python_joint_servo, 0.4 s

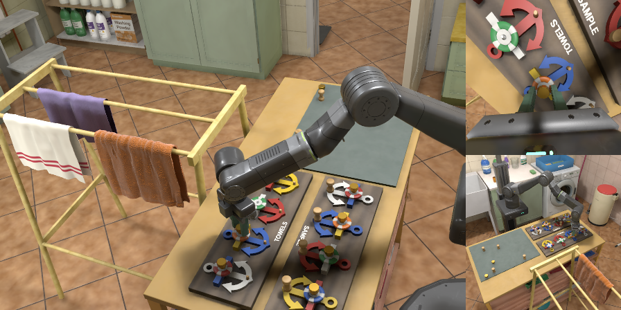R joints -32 68 45 0 68 151, 686 308 68, 0 0 -100, -87 49 0, 31. Torso joints 537. Base. Camera 199 1127 1109, 39 -67 -64, -90 -41 -12
arm.servo_j([-0.551, 1.184, 0.777, 0.000, 1.184, 2.637])
arm.gripper.move(0.031)
torso.move(0.537)
base.move(0.000, 0.000, 0.000)

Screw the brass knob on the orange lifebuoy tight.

arm.servo_j([-0.552, 1.183, 0.780, -0.001, 1.179, 1.717])
